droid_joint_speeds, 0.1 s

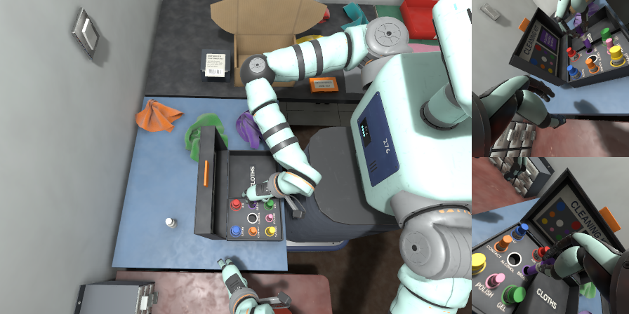R joints 89 13 -88 111 85 -120 158, 356 87 117, 0 -1 -100, 100 0 0, 7, tips 13 28 104, 18 47 105, 4 49 105. L joints 16 59 -5 116 104 -87 1, 421 289 131, 1 0 -100, -57 82 -1, 40, tips 13 -13 105, 18 -66 106, 3 -66 105. Torso joints 266. Base. Camera 429 262 870, -2 -39 -92, -100 1 2

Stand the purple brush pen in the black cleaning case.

[-0.09, -0.02, -0.06, -0.07, -0.15, 0.07, -0.06, 1.00, 0.000, -0.012, 0.001, 0.000, 0.010, 0.010, 0.000, 0.010, 0.005, -0.01, 0.00, 0.01, 0.00, 0.00, 0.00, -0.01, 0.49, 0.000, 0.000, 0.000, 0.000, 0.000, 0.000, 0.000, 0.000, 0.000, 0.000, 0.000, 0.000, 0.00]
